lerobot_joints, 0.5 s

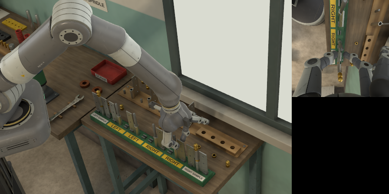R joints 32 45 22 110 -33 30 -33, 574 -105 131, 7 6 -100, 86 51 9, 15, tips 0 -20 176, 30 119 162, 0 18 178, -30 118 163. Torso joints 945. Camera 301 -1243 1365, 12 75 -65, 95 -28 -14
{"j1.pos": 31.6, "j2.pos": 45.3, "j3.pos": 21.6, "j4.pos": 109.7, "j5.pos": -32.8, "j6.pos": 30.2, "j7.pos": -32.5, "grip.pos": 10, "thumb_x.pos": 0.0, "thumb_y.pos": -20.0, "thumb_z.pos": 175.6, "index_x.pos": 30.3, "index_y.pos": 119.1, "index_z.pos": 161.9, "middle_x.pos": 0.0, "middle_y.pos": 18.3, "middle_z.pos": 177.7, "ring_x.pos": -30.3, "ring_y.pos": 118.2, "ring_z.pos": 162.6, "t1.pos": 945.3}

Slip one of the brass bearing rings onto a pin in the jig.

{"j1.pos": 29.8, "j2.pos": 38.4, "j3.pos": 24.9, "j4.pos": 107.2, "j5.pos": -31.5, "j6.pos": 41.4, "j7.pos": -34.9, "grip.pos": 10, "thumb_x.pos": 0.0, "thumb_y.pos": -20.3, "thumb_z.pos": 175.5, "index_x.pos": 30.3, "index_y.pos": 123.7, "index_z.pos": 157.5, "middle_x.pos": 0.0, "middle_y.pos": 18.6, "middle_z.pos": 177.7, "ring_x.pos": -30.3, "ring_y.pos": 124.9, "ring_z.pos": 157.0, "t1.pos": 945.2}
